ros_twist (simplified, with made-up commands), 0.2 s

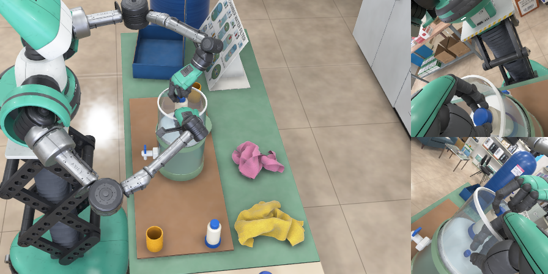R 451 -74 281, -1 28 -96, -15 95 27, 0, tips 15 39 124, 23 54 124, 3 49 124, -11 50 121, -27 62 109. L 458 47 323, 1 0 -100, 92 39 0, 21, tips 16 -27 124, 25 -61 125, 6 -64 125, -10 -43 56, -22 -41 51. Base. Camera 347 -1291 1536, 11 68 -72, 99 -10 5

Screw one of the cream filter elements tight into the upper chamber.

right_twist: {linear: {x: 0.000, y: 0.000, z: 0.000}, angular: {x: 0.00, y: 0.00, z: 0.00}}
right_gripper: {position: 0.000}
right_thumb: {thumb_x: 0.000, thumb_y: 0.000, thumb_z: 0.000}
right_index: {index_x: 0.000, index_y: 0.000, index_z: 0.000}
right_middle: {middle_x: 0.000, middle_y: 0.000, middle_z: 0.000}
right_ring: {ring_x: 0.000, ring_y: 0.000, ring_z: 0.000}
right_little: {little_x: 0.000, little_y: 0.000, little_z: 0.000}
left_twist: {linear: {x: -0.003, y: -0.005, z: 0.000}, angular: {x: 0.00, y: 0.01, z: -1.90}}
left_gripper: {position: 0.006}
left_thumb: {thumb_x: -0.005, thumb_y: 0.005, thumb_z: 0.000}
left_index: {index_x: 0.000, index_y: 0.000, index_z: 0.000}
left_middle: {middle_x: 0.000, middle_y: 0.000, middle_z: 0.000}
left_ring: {ring_x: 0.000, ring_y: 0.000, ring_z: 0.000}
left_little: {little_x: 0.000, little_y: 0.000, little_z: 0.000}
cmd_vel: {linear: {x: 0.000, y: 0.000}, angular: {z: 0.00}}
